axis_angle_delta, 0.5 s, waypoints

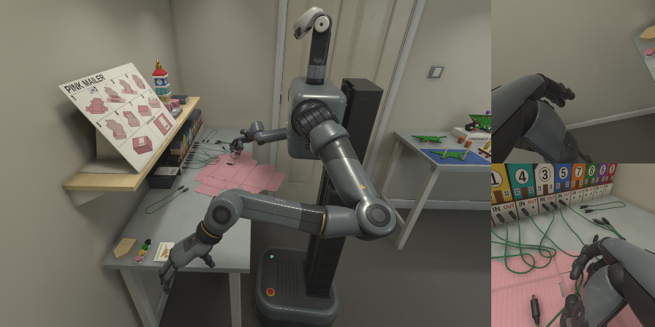R 413 -358 57, 33 32 -89, 59 -80 -7, 11, tips 17 28 107, 26 65 109, 6 44 75, -13 40 66. L 385 524 174, 0 0 -100, -88 -47 0, 96, tips 17 13 122, 29 -106 123, 6 -107 125, -18 -107 121. Base. Camera 186 903 743, 11 -85 -51, -99 -12 0

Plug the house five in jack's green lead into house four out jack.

right position: 2.6 -4.5 -0.2; rotation: -0.02 0.00 -1.00 32.3; gripper: 1.2; thumb: 0.0 -0.1 0.0; index: 0.0 0.0 0.1; middle: 0.0 0.0 0.1; ring: 0.0 0.0 0.0
left position: 0.0 0.0 0.0
base: 0.0 0.0 0.0
